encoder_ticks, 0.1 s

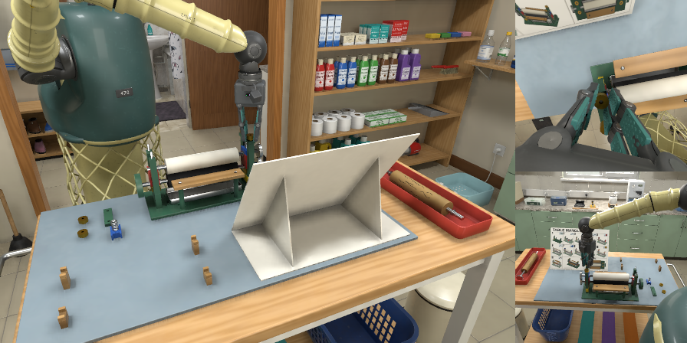R joints 122 6 58 90 -55 -66 111, 722 157 1064, -1 0 -100, -70 -72 0, 20. Torso joints 665. Base. Camera 1475 -446 1439, -68 57 -46, 64 77 0
3435,2115,2706,3073,1428,1297,3314,20,665,0,0,2048

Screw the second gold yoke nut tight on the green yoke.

3445,2108,2693,3072,1440,1302,3370,33,664,0,0,2048
